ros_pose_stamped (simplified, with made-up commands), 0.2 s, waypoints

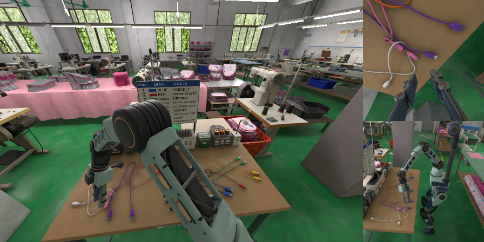R 327 478 113, -26 24 -94, -65 -76 -1, 34. Base. Head -6 32. Camera 9 126 723, 84 -9 -53, -10 -99 0
pose: {position: {x: 0.3267, y: 0.4776, z: 0.1131}, orientation: {x: -0.924, y: 0.339, z: 0.164, w: 0.067}}
gripper: {position: 0.0340}
base: {forward: 0.0000, left: 0.0000, turn_left: 0.000}
head: {pan: -0.102, tilt: 0.563}

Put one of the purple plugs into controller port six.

pose: {position: {x: 0.3146, y: 0.4004, z: 0.1058}, orientation: {x: -0.984, y: 0.017, z: 0.178, w: 0.008}}
base: {forward: 0.0000, left: 0.0005, turn_left: 0.000}
head: {pan: -0.095, tilt: 0.547}
